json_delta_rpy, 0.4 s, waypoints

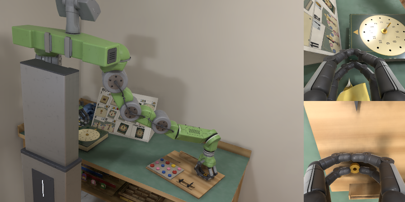R 415 -605 810, 0 1 -100, 25 97 1, 0, tips 18 -12 126, 18 2 123, -18 18 130, -18 -16 130. L 460 266 853, -2 -71 -71, -100 3 0, 0, tips 18 3 146, 18 -6 146, -18 -5 146, -18 5 146. Base. Camera -1028 -926 1816, 84 40 -37, 46 -88 9

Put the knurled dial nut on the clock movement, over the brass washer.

{"right": {"position": {"x": 13.6, "y": 34.1, "z": 23.2}, "rotation": {"roll": 0.0, "pitch": 0.0, "yaw": 8.4}, "grip": 0.04, "thumb": {"thumb_x": 0.0, "thumb_y": -3.0, "thumb_z": 1.0}, "index": {"index_x": 0.0, "index_y": 4.3, "index_z": 2.4}, "middle": {"middle_x": 0.0, "middle_y": -12.0, "middle_z": -5.9}, "ring": {"ring_x": 0.0, "ring_y": 12.0, "ring_z": -5.9}}, "left": {"position": {"x": -0.4, "y": -0.1, "z": -0.2}, "rotation": {"roll": 0.1, "pitch": -0.1, "yaw": 0.1}, "thumb": {"thumb_x": 0.0, "thumb_y": -28.5, "thumb_z": -19.1}, "index": {"index_x": 0.0, "index_y": 40.3, "index_z": -30.6}, "middle": {"middle_x": 0.0, "middle_y": 38.8, "middle_z": -30.3}, "ring": {"ring_x": 0.0, "ring_y": -39.0, "ring_z": -30.4}}, "base": {"forward": 0.0, "left": 0.3, "turn_left": 0.0}}
